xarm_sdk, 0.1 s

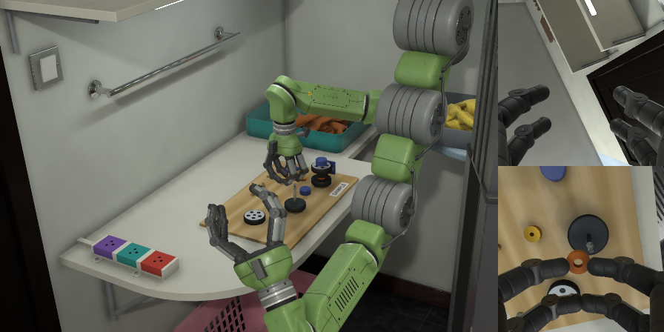R 391 -176 865, 1 -1 -100, -78 63 -1, 14, tips 19 -17 131, 18 13 131, -18 6 130, -18 -6 130. L 409 451 1153, 43 -53 73, 89 11 -45, 61, tips 19 39 147, 18 -39 147, -18 -39 147, -18 39 147. Base. Camera 233 1407 1697, 14 -89 -44, -99 -14 -4
right.set_servo_cartesian([390.6, -175.9, 864.9, -179.4, 0.0, -128.7])
right.set_gripper_position(95)
right.move_thumb(18.7, -16.9, 131.1)
right.move_index(18.4, 13.2, 131.1)
right.move_middle(-18.4, 6.1, 129.6)
right.move_ring(-18.4, -6.0, 129.7)
left.set_servo_cartesian([408.8, 450.6, 1153.2, -31.5, 31.1, -100.5])
left.set_gripper_position(413)
left.move_thumb(18.8, 38.5, 146.6)
left.move_index(18.4, -38.8, 146.7)
left.move_middle(-18.4, -38.8, 146.7)
left.move_ring(-18.4, 39.0, 146.6)
base.move(0.0, 0.0, 0.0)

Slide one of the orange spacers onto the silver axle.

right.set_servo_cartesian([385.2, -164.8, 865.2, -179.9, -0.2, -127.8])
right.set_gripper_position(0)
right.move_thumb(18.7, -11.1, 128.0)
right.move_index(18.4, 5.3, 126.9)
right.move_middle(-18.4, 1.6, 127.0)
right.move_ring(-18.4, -1.5, 127.3)
left.set_servo_cartesian([409.1, 450.6, 1153.1, -31.6, 31.1, -100.5])
left.set_gripper_position(417)
left.move_thumb(18.8, 38.7, 146.6)
left.move_index(18.4, -38.6, 146.7)
left.move_middle(-18.4, -39.4, 146.7)
left.move_ring(-18.4, 39.5, 146.6)
base.move(-0.1, 0.1, 0.0)
